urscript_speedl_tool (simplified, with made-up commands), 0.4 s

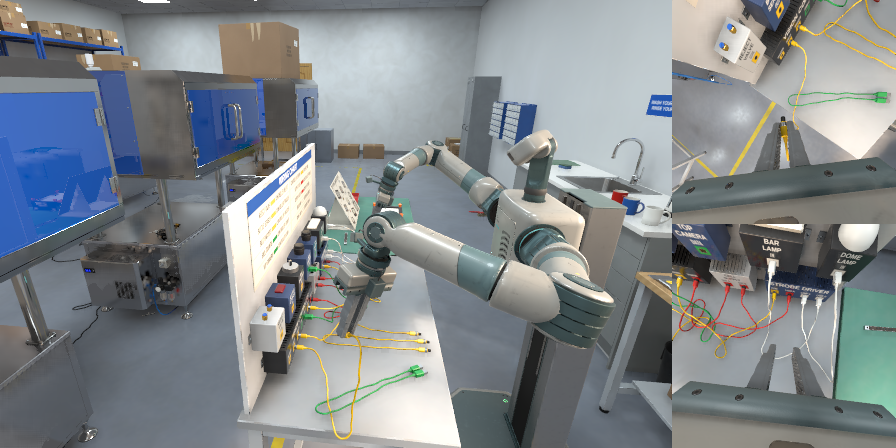R 150 566 1479, -34 94 4, 12 0 99, 30. L 24 515 690, -29 96 3, 81 23 55, 12. Base. Camera 1623, 0 35 94, 100 0 0

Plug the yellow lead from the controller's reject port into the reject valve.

right: speedl(in_tool([0.000, 0.000, 0.000, 0.00, 0.00, 0.00]), a=5)
right: rq_move(195)
left: speedl(in_tool([0.091, -0.081, -0.054, 0.24, 0.47, -1.27]), a=5)
left: rq_move(254)
set_base([0.000, 0.000, 0.000])
